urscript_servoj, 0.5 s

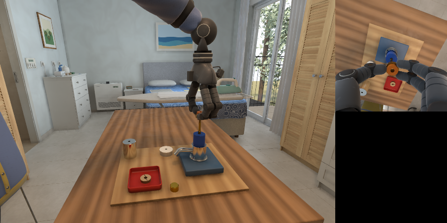R joints 134 0 -128 77 -64 51 -125, 836 89 1011, 0 0 -100, 32 -95 -1, 21, tips 0 -22 158, 15 22 160, -15 22 160. Torso joints 449. Base. Camera 699 -468 1197, 5 96 -28, 100 -5 -1
servoj([2.3361, 0.0076, -2.2354, 1.3469, -1.1137, 0.8815, -2.1840])
rq_move(219)
set_thumb([0.000, -0.022, 0.158])
set_index([0.015, 0.022, 0.160])
set_middle([-0.015, 0.022, 0.160])
set_torso([0.449])
set_base([0.000, 0.000, 0.0000])

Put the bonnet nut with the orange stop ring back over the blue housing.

servoj([2.3026, 0.0186, -2.2237, 1.3763, -1.0937, 0.8322, -2.1516])
rq_move(245)
set_thumb([0.000, -0.014, 0.155])
set_index([0.015, 0.014, 0.156])
set_middle([-0.015, 0.015, 0.157])
set_base([0.000, 0.000, -0.0005])
